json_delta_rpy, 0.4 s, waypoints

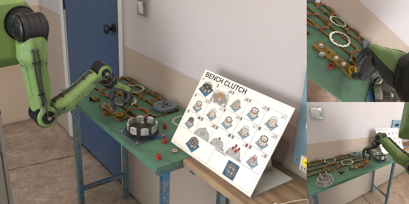R 455 -133 62, 0 1 -100, 100 7 0, 41, tips 15 19 124, 23 75 125, 6 75 125, -10 41 65. Base. Camera -517 -1612 844, 57 72 -40, 79 -61 1

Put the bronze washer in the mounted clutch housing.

{"arm": {"position": {"x": 0.1, "y": -0.2, "z": -12.1}, "rotation": {"roll": -0.1, "pitch": 0.0, "yaw": -0.1}, "grip": 0.47, "thumb": {"thumb_x": -0.2, "thumb_y": -3.1, "thumb_z": 0.4}, "index": {"index_x": 0.2, "index_y": 1.7, "index_z": 0.2}, "middle": {"middle_x": 0.0, "middle_y": 1.6, "middle_z": 0.6}, "ring": {"ring_x": 0.0, "ring_y": 0.0, "ring_z": 0.2}}}
